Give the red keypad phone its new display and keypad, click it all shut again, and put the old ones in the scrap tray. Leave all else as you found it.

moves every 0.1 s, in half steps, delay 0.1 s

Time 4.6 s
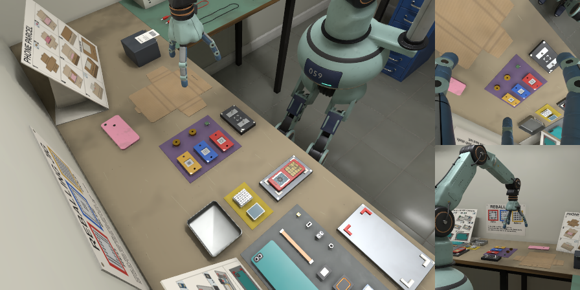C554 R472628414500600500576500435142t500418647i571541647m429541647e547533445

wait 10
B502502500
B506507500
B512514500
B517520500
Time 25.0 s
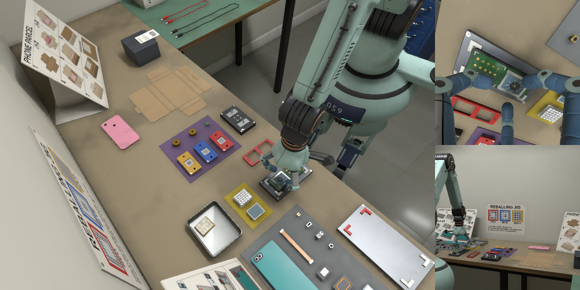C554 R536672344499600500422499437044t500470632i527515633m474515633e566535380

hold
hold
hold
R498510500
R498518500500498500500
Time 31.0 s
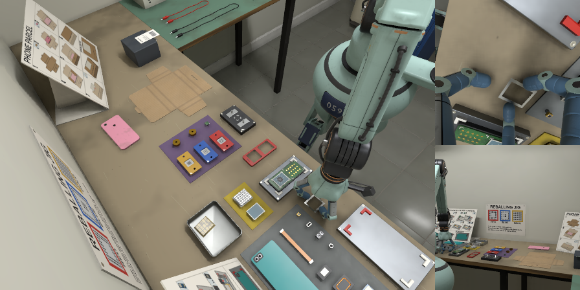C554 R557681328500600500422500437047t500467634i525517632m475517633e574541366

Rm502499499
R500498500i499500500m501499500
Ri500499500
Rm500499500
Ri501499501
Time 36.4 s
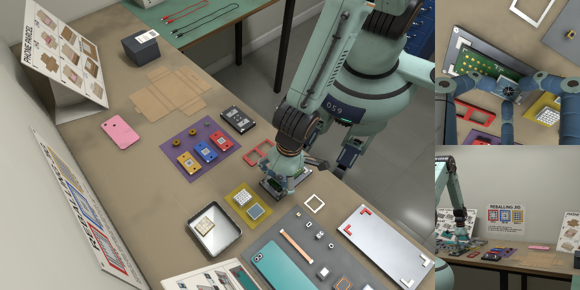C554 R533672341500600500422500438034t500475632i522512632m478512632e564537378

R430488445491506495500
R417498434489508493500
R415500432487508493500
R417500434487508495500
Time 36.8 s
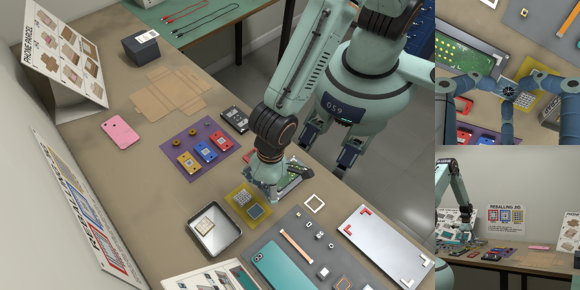C554 R519668330504600494419500441034t500475632i522512632m478512632e559542377

R417500434487508495500
R417502432487508495500
R415502432487508495500
R419506436489506495500
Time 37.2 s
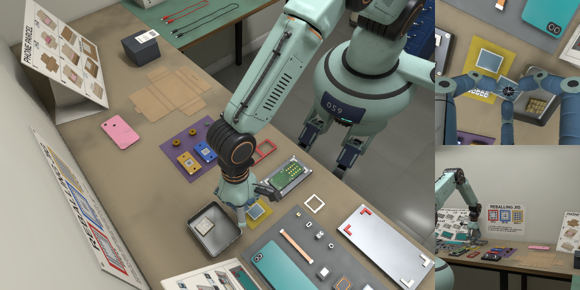C554 R501668315508599486416499446034t500475632i522512632m478512632e549556373

R426514439489506495500
R450530461492506497500
R476542482
R491536493
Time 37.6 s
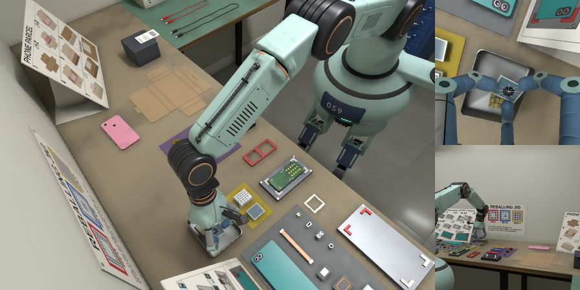C554 R487671303512597480413500450034t500475632i522512632m478512632e540576369

R498522498
R500514500
R500512500498500500500
hold
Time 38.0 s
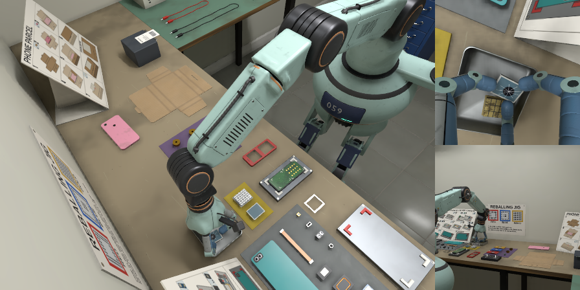C554 R486677302511597479413499451034t500475632i522512632m478512632e539581368

hold
hold
Rt500501499i498499499m502499499
Rt500500501i499500500m501500500
Rt500498500i502501500m498501500
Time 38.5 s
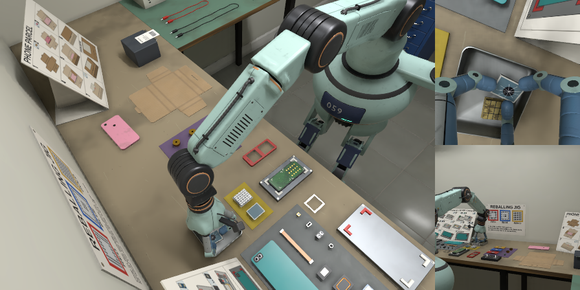C554 R486678302511597478413499451034t500475632i522512632m478512632e539581368

Rt500495500i504502500m496502500
Ri504502500m496502500
Rm497502500
hold
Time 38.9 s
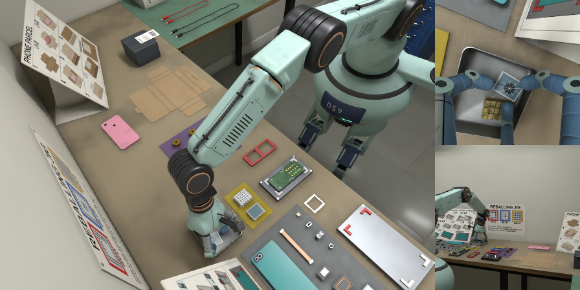C554 R486678302511597478413499451041t500471632i525514632m475514632e539581368

Ri500501500
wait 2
R500494500
R502484500
R504470504
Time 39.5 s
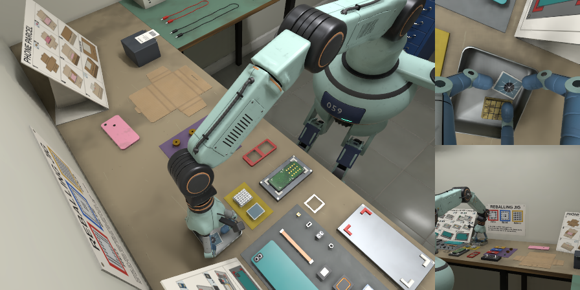C554 R486677302511597478413499451044t500470632i526515632m474515632e539581368

R513462509504498502500
R538466522509494505500
R564478536515490509500
R579490546517488510500
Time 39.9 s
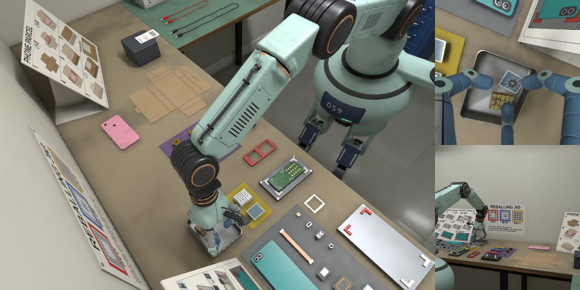C554 R490670305510598481414499449044t500470632i526515632m474515632e542571369

R583498548519486510500
R581504548519486510500
R575510543519488508500
R549522527513492505500
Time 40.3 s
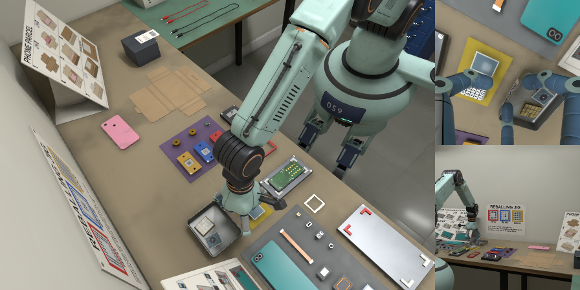C554 R507670316503600494420498441044t500470632i526515632m474515632e553554370

R523532512506496503500
R507530505
R500514500502500500500
R500504500
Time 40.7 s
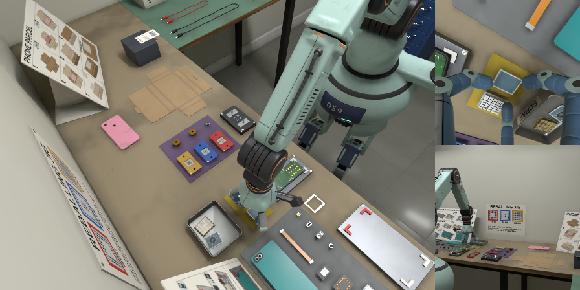C554 R513675320500600500422500437044t500470632i526515632m474515632e556553368

hold
hold
hold
R500510500504500504500
R502518500509500507500
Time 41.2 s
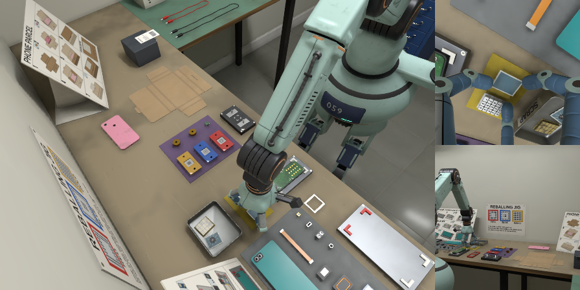C554 R513676320500600500422500438044t500470632i526515632m474515632e555554368

R502518498
R500512498
hold
hold
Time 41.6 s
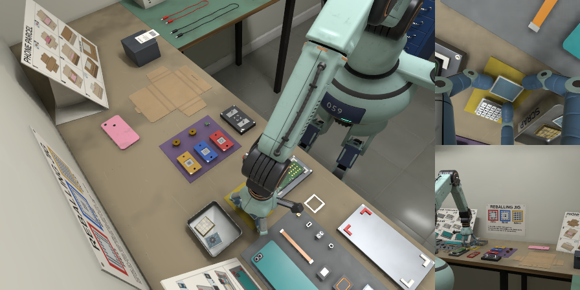C554 R513679320497600504422500438044t500470632i526515632m474515632e556556366

hold
Rt500506501i496498501m504498501
hold
Rt500505500i496497500m504498500
Rt500503500i495497500m505497500
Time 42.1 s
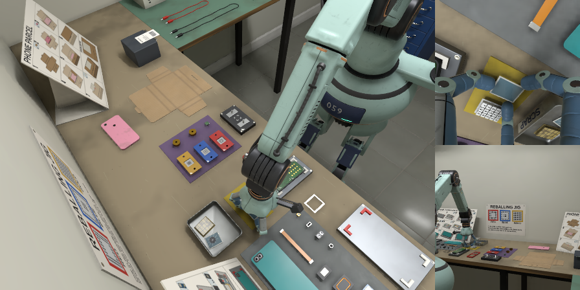C554 R513679320497600504422500438036t500475633i523514633m477513633e556556366

Rt500498500i498499500m501500500
Rt500500499i497499498m503498498
Rt500501498i496498497m504498497
hold
hold
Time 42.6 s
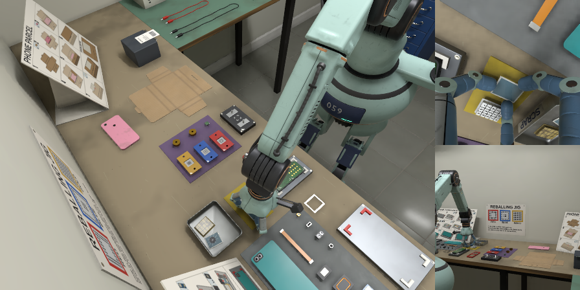C554 R513679320497600504422500438033t500475632i521512632m478512633e556556366

R500494502i497499499
R500486502
R502472502
R507462507
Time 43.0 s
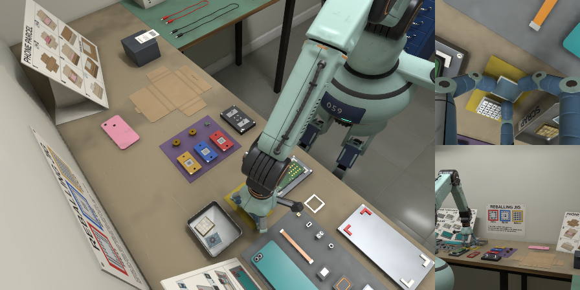C554 R513678320497600504422500438033t500476632i521511632m478512632e556555366

R523460524500500498500
R541466544498500498500
R552480559498500498500
R557494565498500496500
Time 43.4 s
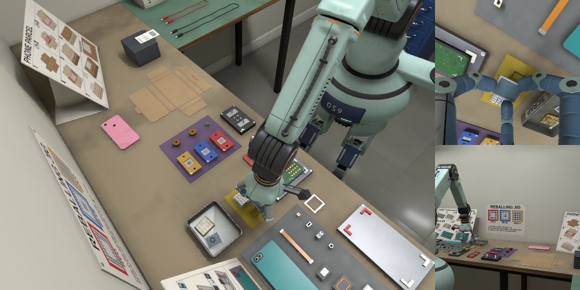C554 R518670325497600503422500437033t500476632i521511632m478512632e560546371

R557500565498500496500
R552504559498500496500
R536514541
R520524522500500498500
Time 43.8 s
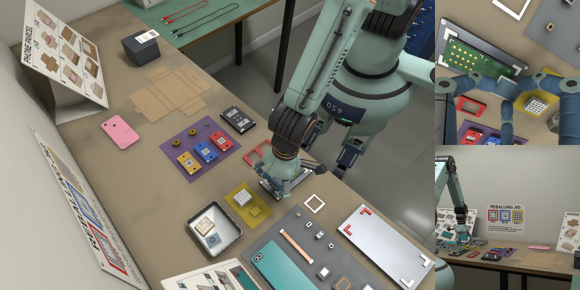C554 R530669339499600500422500437033t500476632i521511632m478512632e565537378

R507522507
R502516502
R500510500i496500499
hold
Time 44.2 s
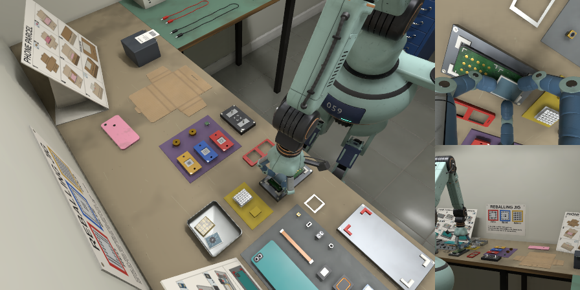C554 R533674342500600500422500437033t500476632i521511632m478512632e564538378

R500502500
hold
hold
hold
R502502500500498498500i496499498
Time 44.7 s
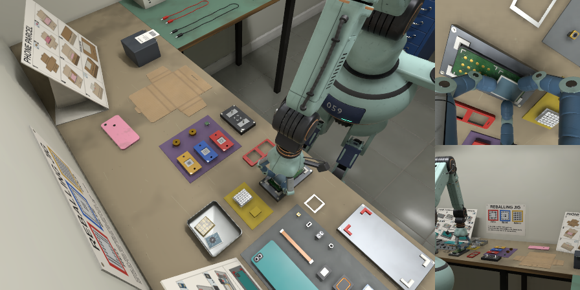C554 R533674342500600500422500437033t500476632i521512632m478512632e564538377

R502506500502498496500
R500508502
R500506500
R500504500
